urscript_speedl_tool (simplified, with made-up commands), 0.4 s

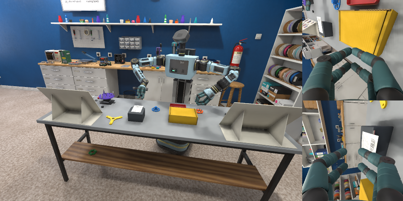R -89 484 1152, -13 21 -97, 2 98 21, 21, tips 19 -19 131, 19 19 131, -19 19 131, -19 -18 131. L 359 462 981, -70 71 3, 71 70 -2, 0, tips 19 5 130, 19 -8 130, -19 -10 130, -19 3 130. Base. Camera 637, 1 42 91, 100 -2 0

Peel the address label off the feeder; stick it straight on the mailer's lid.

right: speedl(in_tool([0.003, 0.067, 0.027, 0.00, 0.00, 0.00]), a=5)
right: rq_move(206)
right: set_thumb([0.000, 0.000, 0.000])
right: set_index([0.000, 0.000, 0.000])
right: set_middle([0.000, 0.000, 0.000])
right: set_ring([0.000, 0.000, 0.000])
left: speedl(in_tool([0.000, 0.000, 0.000, 0.00, 0.00, 0.00]), a=5)
left: rq_move(254)
left: set_thumb([0.000, 0.000, 0.000])
left: set_index([0.000, 0.000, 0.000])
left: set_middle([0.000, 0.000, 0.000])
left: set_ring([0.000, 0.000, 0.000])
set_base([0.000, 0.000, 0.000])
